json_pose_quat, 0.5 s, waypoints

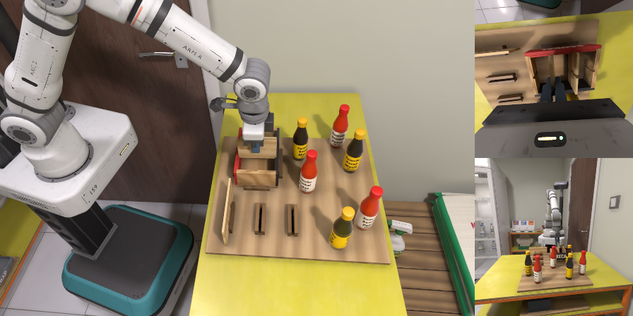R 581 166 961, -2 7 -100, -26 96 7, 5. Base. Camera 780 -364 1600, -28 58 -77, 93 35 -7
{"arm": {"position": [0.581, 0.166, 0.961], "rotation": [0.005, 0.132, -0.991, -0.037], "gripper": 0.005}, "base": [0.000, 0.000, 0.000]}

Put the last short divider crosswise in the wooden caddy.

{"arm": {"position": [0.580, 0.169, 0.919], "rotation": [0.000, 0.132, -0.991, 0.001], "gripper": 0.000}}
